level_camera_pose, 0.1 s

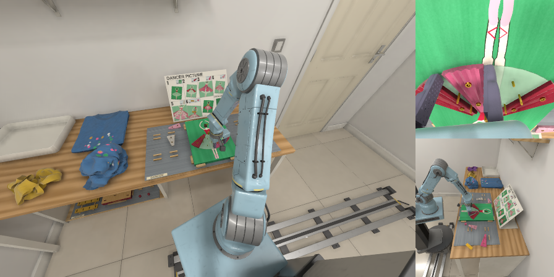R 44 621 521, 0 100 1, -87 0 -49, 56. Base. Camera 665, 0 73 68, 100 0 0
R511655380500600501413500451056 B500500500

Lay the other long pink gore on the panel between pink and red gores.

R512650381500600501413500450056
